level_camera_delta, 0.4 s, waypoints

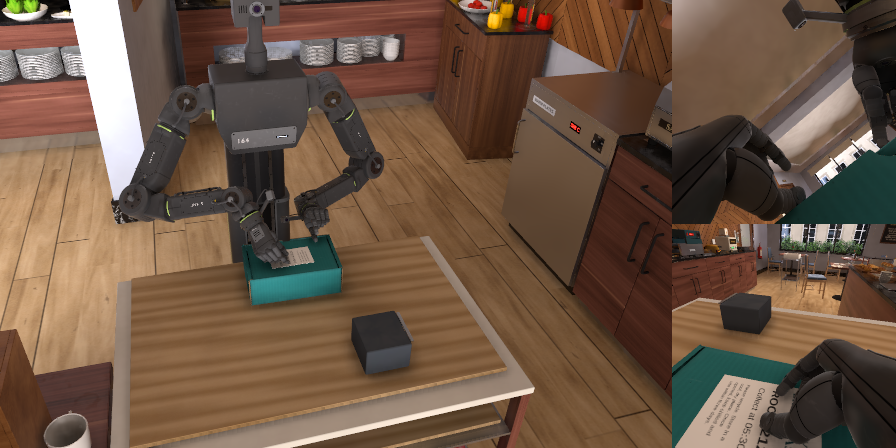R -117 965 1264, 60 80 7, 15 -2 -99, 11, tips 14 21 105, 13 55 105, 6 36 62, -8 34 55, -18 33 50. L -38 952 1351, 22 34 -91, -9 94 33, 10, tips 13 -24 104, 13 -57 105, 5 -36 62, -8 -34 55, -18 -33 49. Base. Camera 1073, 1 56 83, 100 -2 0

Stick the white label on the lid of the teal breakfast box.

R484503524500500501501t496501499i499502501m500500500r500500500l500500500 L500503500501499500510t498510501i500500500m500500499r500500499l501500499 B500500500
